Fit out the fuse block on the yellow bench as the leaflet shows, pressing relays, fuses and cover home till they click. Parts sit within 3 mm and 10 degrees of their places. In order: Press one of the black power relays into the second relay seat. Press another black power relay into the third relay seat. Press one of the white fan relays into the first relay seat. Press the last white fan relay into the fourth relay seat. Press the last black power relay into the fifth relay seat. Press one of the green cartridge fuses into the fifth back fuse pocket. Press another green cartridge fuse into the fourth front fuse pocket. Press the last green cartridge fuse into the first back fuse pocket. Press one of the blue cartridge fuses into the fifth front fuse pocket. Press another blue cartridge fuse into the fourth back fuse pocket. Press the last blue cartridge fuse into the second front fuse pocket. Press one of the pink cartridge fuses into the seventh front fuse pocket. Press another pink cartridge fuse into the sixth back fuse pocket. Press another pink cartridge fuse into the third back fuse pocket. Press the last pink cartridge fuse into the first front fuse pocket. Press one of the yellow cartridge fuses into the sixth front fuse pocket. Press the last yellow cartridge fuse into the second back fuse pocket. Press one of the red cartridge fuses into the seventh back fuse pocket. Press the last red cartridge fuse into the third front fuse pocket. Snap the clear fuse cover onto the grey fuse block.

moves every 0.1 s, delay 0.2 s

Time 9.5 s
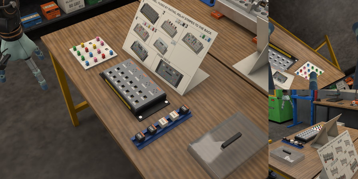C549 R413646394500600499427501569142t500418647i571541647m429541647e386556316

hold
B504500500
B513501500
B525501500
B537501500
B548502499
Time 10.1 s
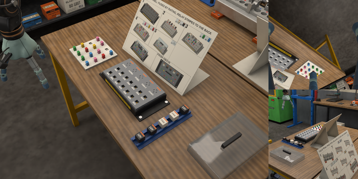C549 R416646398500600499427501569142t500418647i571541647m429541647e389556320

B556503499
B561503500
B563503500
B563502500
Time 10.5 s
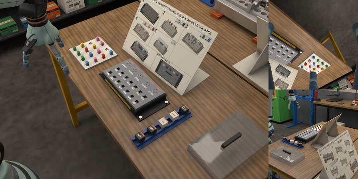C549 R431646416500600499427501569142t500418647i571541647m429541647e404556338

B559502499
B553502499
B546502500
B536502500
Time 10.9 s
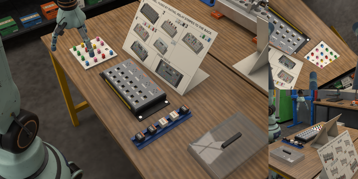C549 R449646436500600499427501569142t500418647i571541647m429541647e421556358

B524501500
B512500500
hold
hold
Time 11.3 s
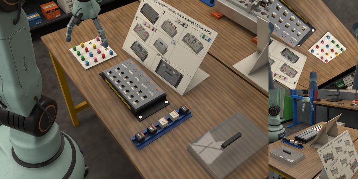C549 R457646445500600499427501569142t500418647i571541647m429541647e429556367

hold
hold
hold
hold
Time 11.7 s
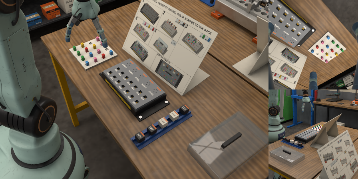C549 R456646444500600499427501569142t500418647i571541647m429541647e429556366

hold
R501500498500503500500t500508500i493496500m507496500
R503501496500507500500t500512500i490494500m510494500
R505501492500511500500t500511500i490495500m510495500
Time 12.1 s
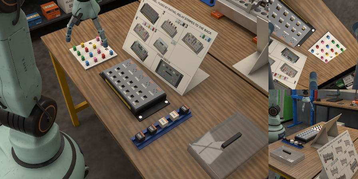C549 R456646444500600499429501570142t500420647i569540647m431540647e429556366

R508502488500514500500t500508499i491495499m509495499
R511503483500516500500t500506500i491495500m509495500
R513505479500516500500t500505500i491494500m509494500
R516506475500515500500t500506500i490494500m510494500
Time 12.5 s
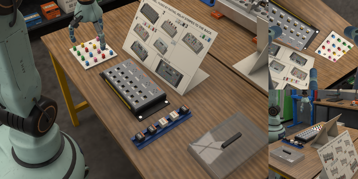C549 R460647439500600499444500583114t500434647i556532647m444532647e427555363

R518507472500515500500t500507500i490494500m510494500
R519507470500516499500t500508500i490494500m510494500
R519508470499516499500t500508500i490494500m510494500
R518510470499515500500t500508500i490494500m510494500
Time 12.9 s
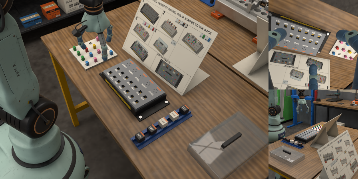C549 R467650427500600500465500594091t500442647i544525647m456525647e423555358

R519511471499515500500t500508500i489494500m511494500
R518511471499516499500t500508500i490494500m510494500
R518512471500516499500t500511500i495497500m505497500
R518513472500515499500t500512500i496498500m504498500
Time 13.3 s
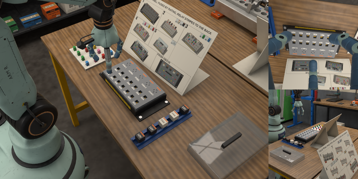C549 R475654414499600500488500599065t500452647i532518647m468518647e419555358

R518513472499515499500t500512500
R518515472499516500500t500503499i494497498m506497498
R518516473499516500500t500509497i485491494m515491494
R518517473499515499500t500504499i496497499m504497499
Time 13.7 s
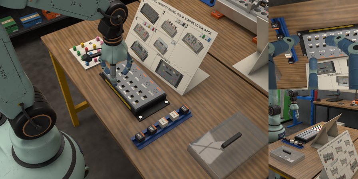C549 R483660401499600500512500599050t500465647i527516647m472516647e418555361

R517518473499515499500t500510498i492495497m508495497
R517518475500515499500t500499502i508505503m492505503
R516520475500516499500
R516522476499516500500i508505503
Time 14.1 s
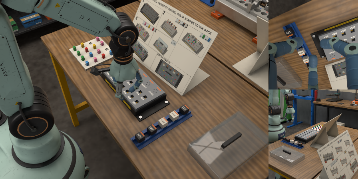C549 R490668390499600500534500594033t500472645i519511644m481511644e423555366

R515524477499515500500
R514526478499515499500
R513527480499516499500
R512528483500516499500
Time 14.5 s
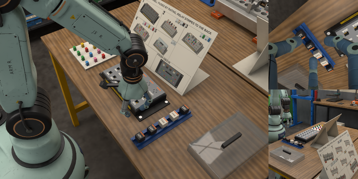C549 R496679379499600500556500583047t500468647i527516647m473516646e433556369

R510529485500516499500
R507528488500515500500
R505526492499515500500
R503521496499512499500
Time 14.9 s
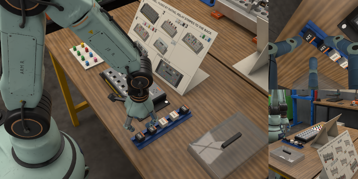C549 R501691372499600501574500567047t500468647i527516647m473516646e447559371

R501517498500509499500
R500511499
R500506499
R500503500500500500500
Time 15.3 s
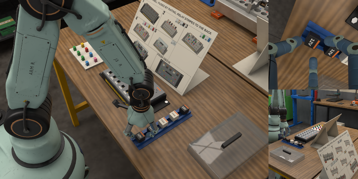C549 R501699371500600500582500557047t500468647i527516647m473516646e454562371

hold
hold
hold
R500503499
R501507498
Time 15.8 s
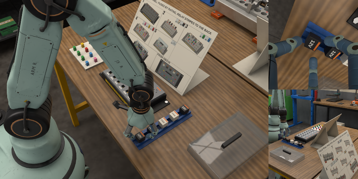C549 R501699371500600500582500557047t500468647i527516647m473516646e455562372

R501510499
R500511500t500506500i495497500m504498500
R500508500
R500504500t500506500i495497500m504498500
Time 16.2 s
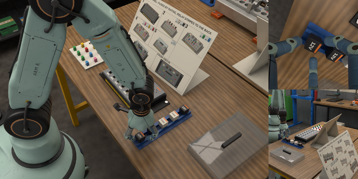C549 R502703371500600500582500557045t500470647i526515647m473515646e459564372

R500502500t500506500i495497500m504498500
Rt500506500i495497500m504498500
Rt500506500i495497500m504498500
Rt500501500i499499500m500499500
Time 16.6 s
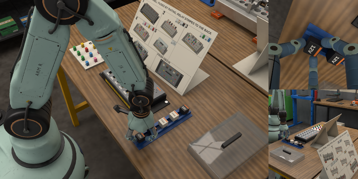C549 R502705371500600500582500557032t500478647i521512647m478513647e460565372

Rt500506497i492495496m507496497
Rt500512494i485491492m515491493
Rt500515492i480489488m520489489
Rt500514493i481490489m519490490
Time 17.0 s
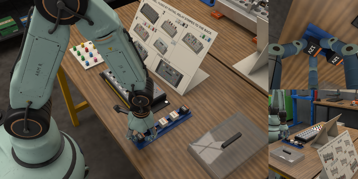C549 R502705371500600500582500557028t500480646i519511647m479512646e460565372

Rt500513494i481490490
hold
R500499500
R500494500
R500489502
R499483511
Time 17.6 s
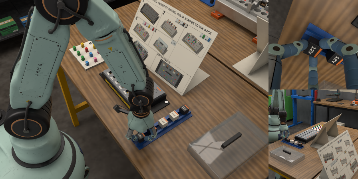C549 R502704371500600500582500557026t500481646i518510646m480511646e459564372

R498479523
R498481537
R497486546
R497490551
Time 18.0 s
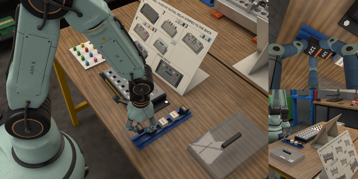C549 R501696380500600500582500557026t500481646i518510646m480511646e451561374

R497492551
R497494551
R497496552
R498497553
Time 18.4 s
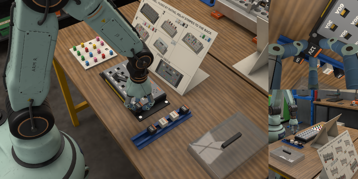C549 R500692402500600499582500557026t500481646i518510646m480511646e449562379

R498498552
R497499551i481491490
R497500551
R497501551
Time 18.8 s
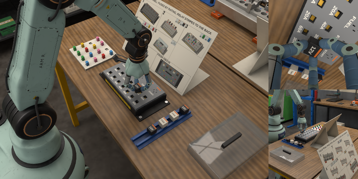C549 R499691425501600499582500557026t500481646i518510646m480511646e452565387

R497502551
R498503547
R498504540
R498504527m519491490
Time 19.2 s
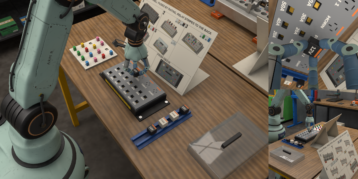C549 R499692446500600499582500557026t500481646i518510646m480511646e455571398

R499504515
R500503506
hold
R500500500501500500500
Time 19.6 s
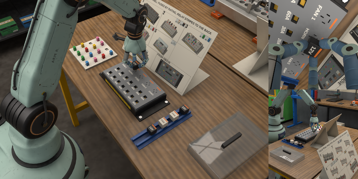C549 R498693455500600499582500557026t500481646i518510646m480511646e456574402

hold
R500500500
R499502500500499500500
R498504500500498499500i480492490m520492490
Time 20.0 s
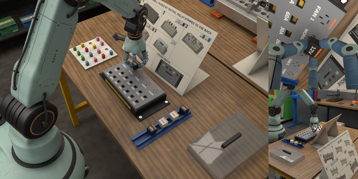C549 R498693455500600500582500557026t500481646i518510646m480511646e456574402

R498504499
R499504500
R500504500
R500504500
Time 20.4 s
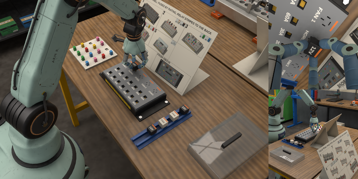C549 R498695454501600500581499558026t500481646i518511646m480512646e456574403

R500504500
R500505500
R500505500
R500506500
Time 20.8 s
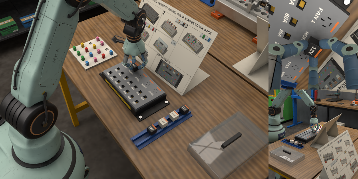C549 R498697454501600500581499558026t500482645i518511646m480512646e457575403

R500506500
R500507500
R500508500
R500509500t500511495
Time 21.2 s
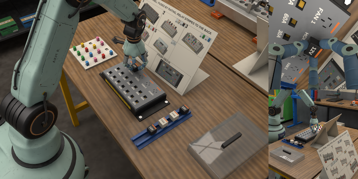C549 R498697455502600500581499558026t500482645i518511646m480512646e457575404

hold
R500500500
hold
hold
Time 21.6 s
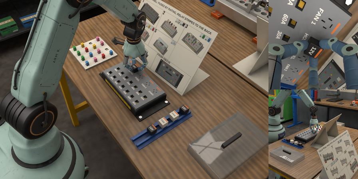C549 R497698454501600500581499558026t500482645i518511646m480512646e457575404

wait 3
Rt500508497i484494493m516494493
Rt500503499i494498498m506498498
Rt500499500i501500500m499500500
Rt500497500i503501500m498501500
Rt500495500i504502500m496502500
Rt500492500i505503500m495503500
hold
